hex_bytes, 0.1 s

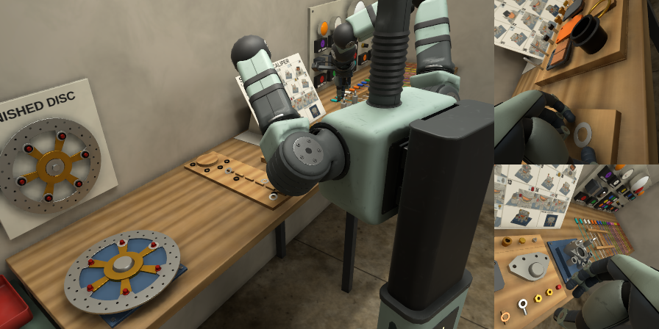R 284 439 1227, 0 100 0, 31 0 95, 23, tips 13 21 104, 20 58 105, 5 57 105, -9 34 55. L 76 651 1003, 0 100 -1, 12 -1 -99, 23, tips 14 -14 90, 14 -63 91, 5 -37 62, -8 -34 55. Base. Camera 1511, -4 49 87, 100 8 0

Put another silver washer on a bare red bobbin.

800800800800800800B60800800800800800800800800800800800800800800800800800800C1E7FF7CD80D800827800800800800800800800800800800
